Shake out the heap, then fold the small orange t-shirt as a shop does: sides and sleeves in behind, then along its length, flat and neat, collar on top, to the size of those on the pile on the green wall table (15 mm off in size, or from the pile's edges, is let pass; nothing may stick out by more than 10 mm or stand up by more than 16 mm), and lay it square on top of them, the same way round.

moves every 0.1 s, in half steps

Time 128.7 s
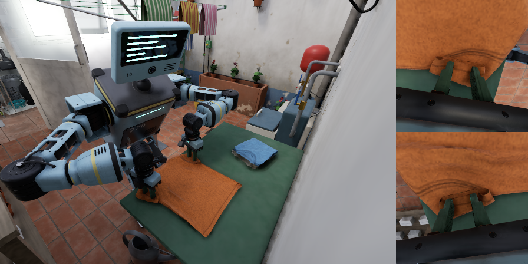C533 R454655366499600500586501448030e384600337 L498655423499600500432500573030e548596481

R500504500 L500504500
R500504500
L500504500
hold
L500504500
hold
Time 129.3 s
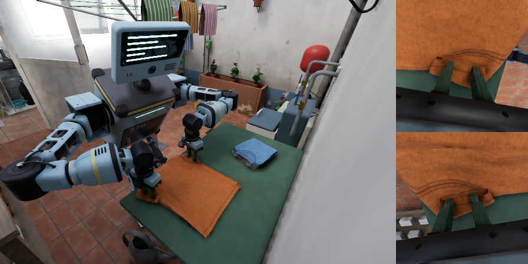C533 R454655366499600500586501448030e384600337 L498656423500600500432500573030e548597481

hold
hold
R500504500500500500494 L500502500500500500494
hold
hold
hold
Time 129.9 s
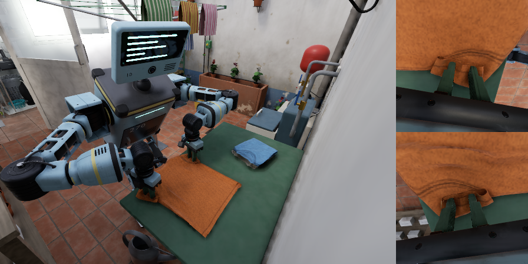C533 R454656366500600500586500448024e384600337 L498656423499600500432500573024e548597481

R500502500500500500493 L500504500500500500493
hold
L502502500
R500504500
R498504500500500500494 L502502500500500500494
hold
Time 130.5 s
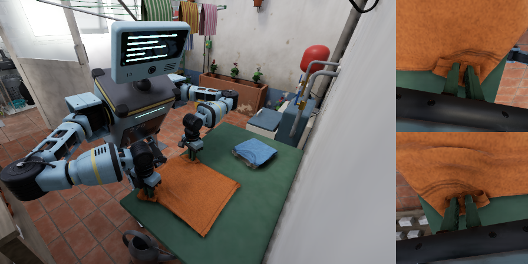C533 R454656366500600500586500448012e384600337 L498656423499600500432500573012e548597481

L500504500
hold
R500502500500500500496 L500502500500500500496
R500504500
hold
L502504500500500498497
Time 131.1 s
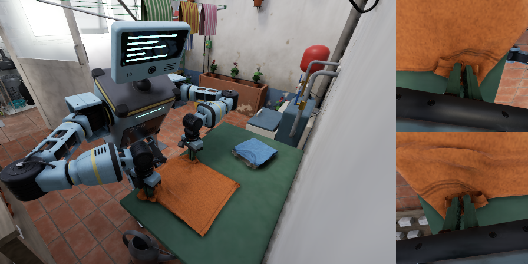C533 R454656366500600500586500448008e383600337 L498656423499600500432500574007e548597481

hold
L502502500
hold
R500502500
L502504500502500500490
R500504500
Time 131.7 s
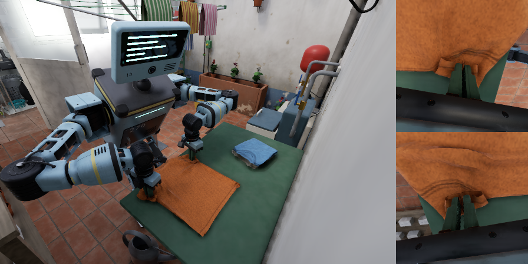C533 R454655366500600500586500448008e383600337 L498656423500600500432500574003e548597481

R500504498502500500495 L500502500500500500500
hold
hold
hold
L502504500
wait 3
R498494499 L502494500
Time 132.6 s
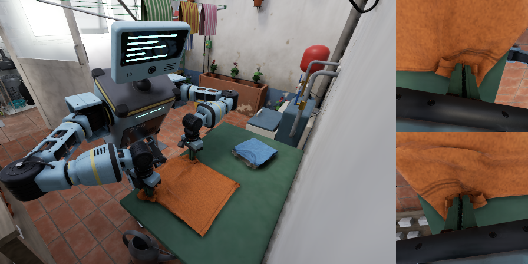C533 R454655366500600501586500448004e383600337 L498656423500600500432500574003e548597481

R497486497 L504484501
R499480496 L505478503
R499478496 L503476503
R497478497 L503476503
R497480497 L503478503
